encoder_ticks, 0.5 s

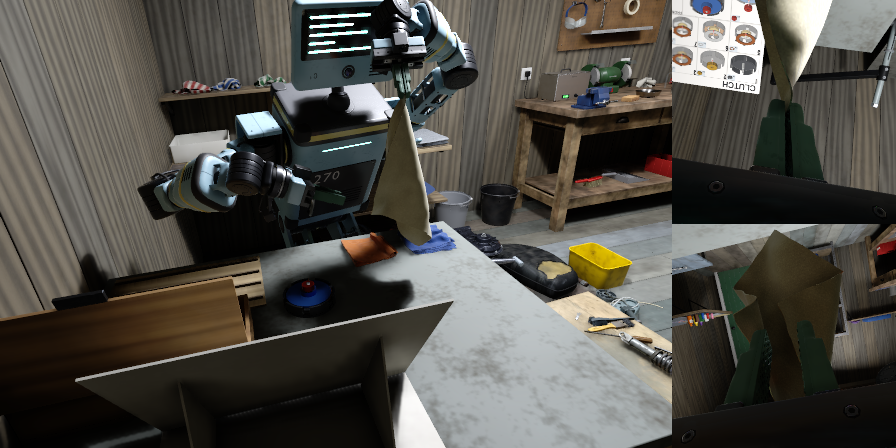R joints 101 67 -56 108 -47 57 131, 507 -203 242, 17 90 -40, -98 18 -1, 22. L joints 156 9 -77 78 -93 85 -129, 545 -50 455, 64 -28 -71, 39 92 -1, 2. Torso joints 360. Base. Camera 1261 -553 558, -83 38 -42, 44 89 -7
3196,2809,1411,3275,1513,2700,3543,22,3824,2153,1171,2940,994,3018,583,2,360,0,0,2048

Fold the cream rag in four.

3196,2809,1411,3275,1513,2700,3543,22,3824,2153,1171,2940,994,3018,582,0,360,0,0,2048
